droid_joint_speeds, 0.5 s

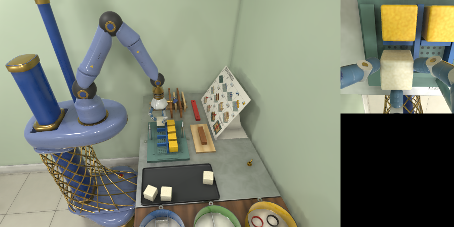R joints -6 26 -1 127 2 25 123, 419 35 94, 1 1 -100, -50 -87 -1, 46, tips 0 -32 146, 27 16 146, -26 14 145. Torso joints 575. Base. Camera 420 -879 817, 5 80 -60, 100 -8 -2

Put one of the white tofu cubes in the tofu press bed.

[0.01, 0.15, 0.01, -0.01, 0.01, -0.14, -0.04, 0.78, 0.000, 0.000, 0.000, 0.000, 0.000, 0.000, 0.000, 0.000, 0.002, 0.000, 0.000, 0.000, 0.000]
